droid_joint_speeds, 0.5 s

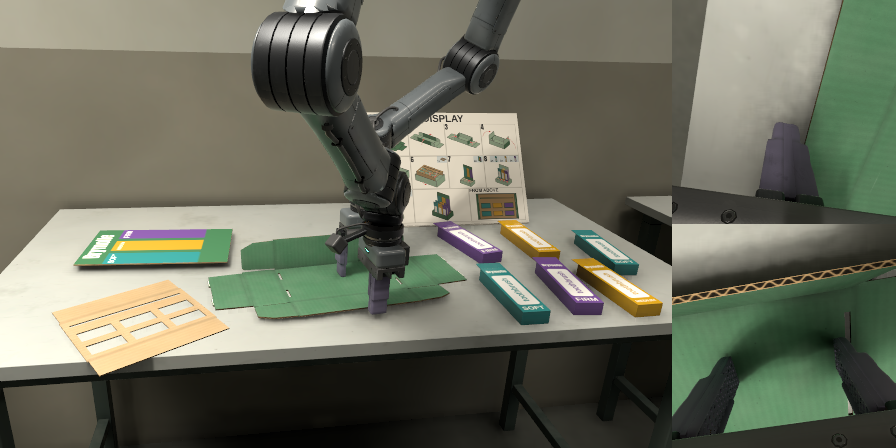R joints 20 9 -85 72 -42 -58 -27, 198 27 15, 0 0 -100, -52 -86 0, 84. L joints -14 38 -68 99 -1 -59 -49, 73 149 20, 0 0 -100, 84 -54 0, 0. Torso joints 678. Base. Camera -410 855 481, 60 -72 -34, -76 -65 3

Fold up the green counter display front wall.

[0.00, -0.01, 0.01, -0.01, -0.01, 0.00, 0.00, 0.10, 0.04, -0.08, 0.03, -0.10, -0.05, 0.02, 0.00, 1.00, 0.000, 0.000, 0.000, 0.000]
